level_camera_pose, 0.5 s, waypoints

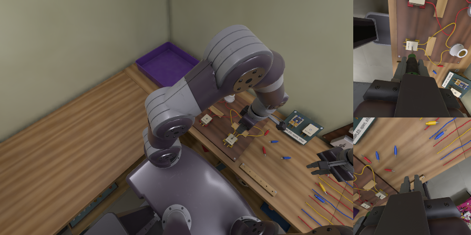R 523 577 93, 1 100 0, 31 0 -95, 14. L 291 580 267, 0 100 0, 76 0 64, 31. Base. Camera 749, 0 88 48, 100 0 0
R631644273501600500531500405014 L573645317500600500576500564031 B500500500

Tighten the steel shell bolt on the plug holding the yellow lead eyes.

L572645316500600500589500455021
